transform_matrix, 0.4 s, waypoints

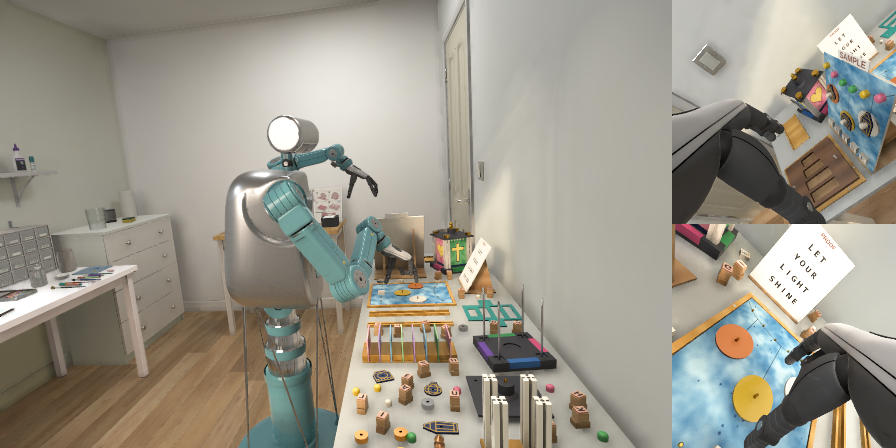R 434 4 59, 0 0 -100, 98 -21 0, 64, tips 15 -9 124, 15 97 125, 6 43 75. L 360 400 333, 0 0 -100, -99 17 0, 96, tips 15 12 123, 21 -106 124, 4 -106 125. Base. Camera 157 -1327 507, 4 98 -17, 99 -6 -8
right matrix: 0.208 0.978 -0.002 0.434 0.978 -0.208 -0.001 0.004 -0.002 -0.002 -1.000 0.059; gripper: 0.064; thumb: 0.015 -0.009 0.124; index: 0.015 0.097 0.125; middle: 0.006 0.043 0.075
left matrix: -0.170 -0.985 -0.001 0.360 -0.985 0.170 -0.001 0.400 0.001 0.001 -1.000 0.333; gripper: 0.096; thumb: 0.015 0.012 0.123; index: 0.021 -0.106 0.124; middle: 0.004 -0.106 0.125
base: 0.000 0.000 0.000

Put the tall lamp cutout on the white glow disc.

right matrix: 0.369 0.929 -0.018 0.427 0.929 -0.369 -0.036 -0.080 -0.040 -0.003 -0.999 0.079; gripper: 0.042; thumb: 0.015 0.003 0.124; index: 0.016 0.075 0.107
left matrix: -0.170 -0.985 -0.001 0.360 -0.985 0.170 -0.001 0.400 0.001 0.001 -1.000 0.334
